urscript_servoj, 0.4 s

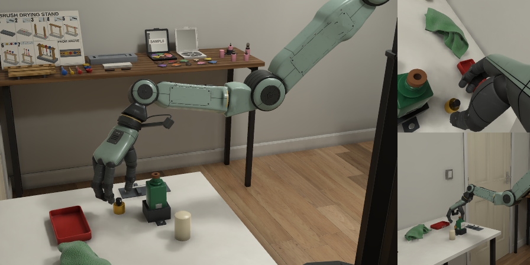R joints -8 39 59 25 -70 -43, 774 188 63, 0 1 -100, 68 74 1, 55, tips 19 19 149, 31 93 150, 8 93 150, -13 50 75. Torso joints 635. Camera 720 1358 685, -12 -92 -37, -99 12 2
servoj([-0.1320, 0.6866, 1.0286, 0.4298, -1.2180, -0.7432])
rq_move(134)
set_thumb([0.019, 0.019, 0.149])
set_index([0.031, 0.093, 0.150])
set_middle([0.008, 0.093, 0.150])
set_ring([-0.013, 0.050, 0.075])
set_torso([0.635])

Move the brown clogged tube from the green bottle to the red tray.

servoj([-0.1320, 0.6908, 1.0594, 0.4244, -1.2540, -0.7272])
rq_move(123)
set_thumb([0.019, 0.017, 0.149])
set_index([0.031, 0.096, 0.150])
set_middle([0.008, 0.095, 0.150])
set_ring([-0.013, 0.049, 0.079])
